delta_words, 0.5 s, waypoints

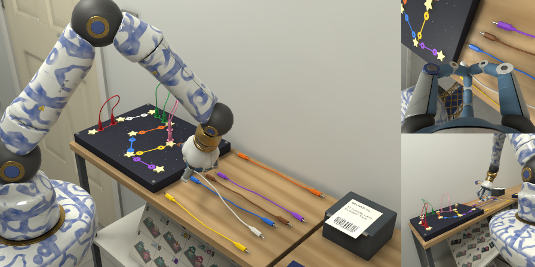R -39 721 1070, -25 84 47, 50 53 -69, 4, tips 0 -8 130, 10 5 133, -11 6 133. Base. Camera 788, -1 50 87, 100 2 0

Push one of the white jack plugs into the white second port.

R left 60 up 70 away 60 tipnear 7 ccw 8 tipright 21 close 4t500505497i488494491m512494491 B500500500
